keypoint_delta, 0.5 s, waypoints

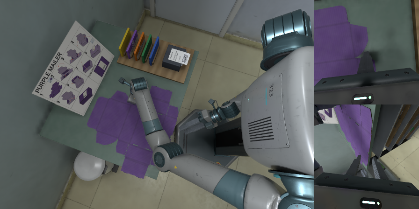R 141 998 108, -81 49 -33, 58 77 -28, 44. L -152 1039 309, -25 97 8, 32 0 95, 0. Base. Camera 1055, -1 97 25, 100 1 0

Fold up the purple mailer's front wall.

R498509493501501500501501500 L543488476500500501500501501 B500500500
